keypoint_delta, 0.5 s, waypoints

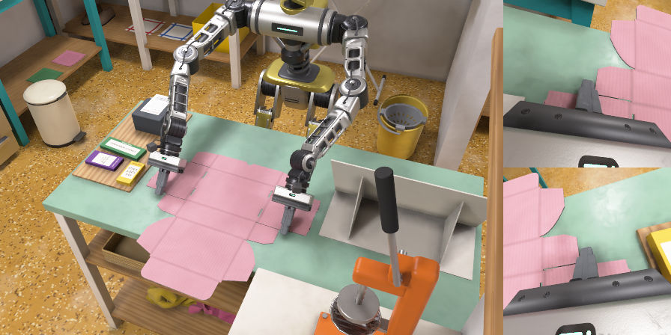R -320 1046 996, -27 71 -65, -92 0 39, 0. L 70 1046 830, -28 71 -65, -92 0 39, 0. Base. Camera 1062, -2 69 72, 100 2 0

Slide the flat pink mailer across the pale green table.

R520500524 L506501527501500500501500500 B500500500
